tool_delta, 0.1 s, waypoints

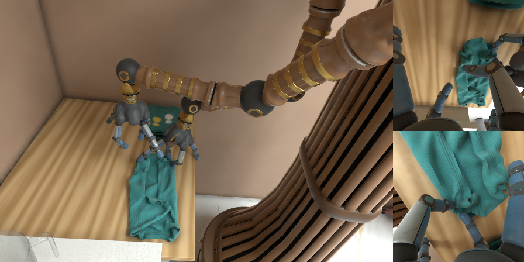R -20 809 770, -23 96 -16, -41 5 91, 21, tips 0 -23 173, 137 0 164, 0 18 171, -137 0 165. L -166 675 732, 2 100 -6, 63 4 78, 51, tips 0 36 179, 146 0 157, 0 -35 179, -146 0 158. Camera 827, 7 63 77, 99 -12 0

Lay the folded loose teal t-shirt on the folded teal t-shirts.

R500501500499499500499t500500501i493500505m500501501r506500504 L500500500500500500501t500500500i500500500m500501500r500500500
